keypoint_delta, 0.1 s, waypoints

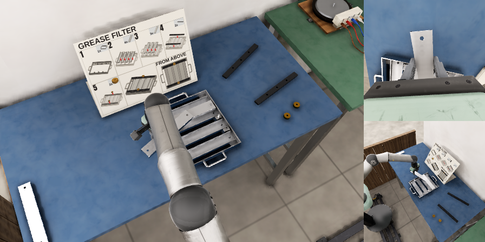R -47 1040 531, 0 100 0, -73 0 69, 39. Base. Camera 1113, 3 86 51, 100 -3 0

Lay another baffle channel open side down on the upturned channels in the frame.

R559501540484500500514500500 B500501500
